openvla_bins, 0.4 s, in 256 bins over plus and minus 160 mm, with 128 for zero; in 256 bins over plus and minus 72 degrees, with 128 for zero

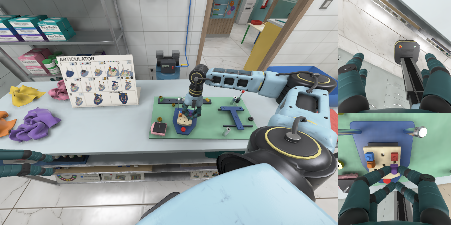R 111 14 621, -3 73 68, 98 15 -12, 10, tips 18 -14 130, 19 12 131, -19 7 129, -19 -5 129. L -345 153 262, 0 65 76, 84 -42 35, 112, tips 19 66 131, 19 -66 131, -19 -66 131, -19 66 131. Base. Head -33 50. Camera 574, 0 -65 -76

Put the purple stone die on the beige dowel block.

128 134 135 128 128 128 0 128 128 128 128 128 128 128 128 128 128 128 128 128 128 128 128 128 128 255 128 128 128 128 128 128 128 128 128 128 128 128 128 128 128 128 128
